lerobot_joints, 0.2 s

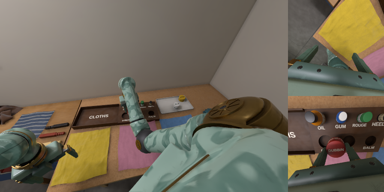R joints 36 -13 19 95 82 163 108, 484 -274 91, 0 -1 -100, -41 -91 1, 57. L joints 83 36 -93 111 108 -102 107, 417 131 135, 0 0 -100, -1 -100 0, 110. Torso joints 359. Base. Head -43 43. Camera 119 -57 601, 54 -50 -68, -68 -73 0
{"right_j1.pos": 35.7, "right_j2.pos": -13.2, "right_j3.pos": 19.4, "right_j4.pos": 94.7, "right_j5.pos": 82.3, "right_j6.pos": 163.3, "right_j7.pos": 107.8, "right_grip.pos": 51, "left_j1.pos": 83.0, "left_j2.pos": 36.1, "left_j3.pos": -92.6, "left_j4.pos": 111.3, "left_j5.pos": 108.0, "left_j6.pos": -101.7, "left_j7.pos": 107.2, "left_grip.pos": 100, "t1.pos": 359.5, "forward.pos": 0.0, "left.pos": 0.0, "turn_left.pos": 0.0, "pan.pos": -43.0, "tilt.pos": 42.9}

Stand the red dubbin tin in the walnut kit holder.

{"right_j1.pos": 36.7, "right_j2.pos": -11.3, "right_j3.pos": 14.2, "right_j4.pos": 90.6, "right_j5.pos": 89.3, "right_j6.pos": 161.1, "right_j7.pos": 116.9, "right_grip.pos": 47, "left_j1.pos": 83.0, "left_j2.pos": 36.1, "left_j3.pos": -92.6, "left_j4.pos": 111.3, "left_j5.pos": 108.0, "left_j6.pos": -101.7, "left_j7.pos": 107.2, "left_grip.pos": 100, "t1.pos": 359.5, "forward.pos": 0.0, "left.pos": 0.0, "turn_left.pos": 0.0, "pan.pos": -42.9, "tilt.pos": 42.9}
